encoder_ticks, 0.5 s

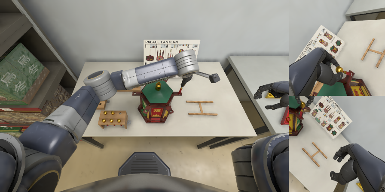R joints 101 58 -52 96 80 -96 -34, 343 -507 333, 0 0 -100, 97 25 0, 36, tips 14 21 124, 24 72 125, 6 72 125, -9 40 66, -21 39 60. L joints -14 71 -69 74 36 -80 51, 474 -203 298, 1 0 -100, -86 50 -1, 7, tips 15 -31 124, 15 -62 126, 6 -45 63, -11 -43 56, -22 -42 51. Torso joints 686. Base. Head 0 57. Camera 103 -3 754, 54 0 -84, 0 -100 0
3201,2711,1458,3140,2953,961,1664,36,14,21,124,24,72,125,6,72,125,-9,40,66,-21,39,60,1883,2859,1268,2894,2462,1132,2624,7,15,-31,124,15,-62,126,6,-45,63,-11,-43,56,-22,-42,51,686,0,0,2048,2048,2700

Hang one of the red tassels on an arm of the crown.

3201,2712,1458,3140,2953,961,1664,36,14,22,124,24,72,125,6,73,125,-9,40,66,-21,39,59,1885,2833,1255,2891,2440,1154,2631,0,16,-42,121,17,-50,122,6,-45,63,-11,-44,55,-21,-41,51,686,0,0,2048,2050,2699
